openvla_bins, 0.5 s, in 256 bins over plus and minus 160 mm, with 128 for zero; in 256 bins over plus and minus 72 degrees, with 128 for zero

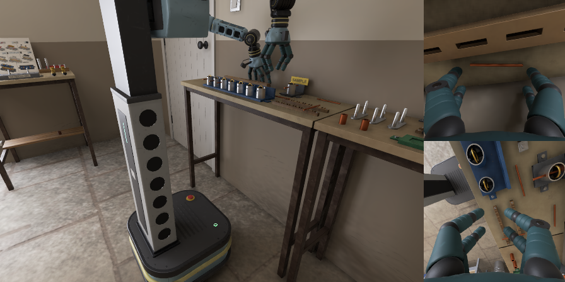R 241 -284 834, 0 90 43, 96 -12 24, 32, tips 19 -24 131, 19 24 131, -19 24 131, -19 -24 131. L 256 -323 1169, 28 81 51, -41 -38 83, 106, tips 19 61 131, 19 -61 131, -19 -61 131, -19 61 131. Base. Camera 1063, -1 -90 -43

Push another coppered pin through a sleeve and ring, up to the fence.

128 128 128 128 128 128 73 128 128 128 128 128 128 128 128 128 128 128 128 128 135 131 128 128 128 242 128 128 128 128 128 128 128 128 128 128 128 128 128 128 128
